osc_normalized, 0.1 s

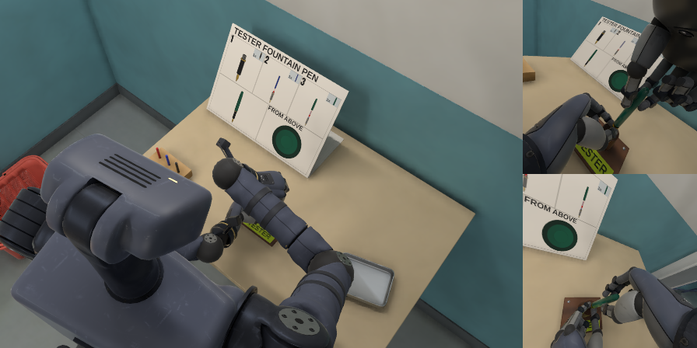R 490 8 144, 0 1 -100, 74 -68 0, 12, tips 15 35 125, 24 60 126, 6 64 126, -10 40 65, -22 39 59. L 486 12 65, 58 -64 -50, -75 -67 0, 0, tips 15 -39 123, 16 -56 125, 7 -45 63, -10 -43 56, -22 -42 51. Base. Camera -85 -262 1274, 47 24 -85, 45 -89 0

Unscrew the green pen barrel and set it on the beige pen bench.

[-0.004, 0.002, 0.001, 0.000, 0.000, 0.000, 0.89, 0.005, 0.028, -0.006, 0.000, -0.013, -0.007, 0.000, -0.012, -0.006, 0.000, 0.006, -0.015, 0.000, 0.006, -0.007, 0.000, 0.000, 0.000, 0.000, 0.000, 0.000, 1.00, 0.000, 0.000, 0.000, 0.000, 0.000, 0.000, 0.000, 0.000, 0.000, 0.000, 0.000, 0.000, 0.000, 0.000, 0.000, 0.000, 0.000, 0.000]
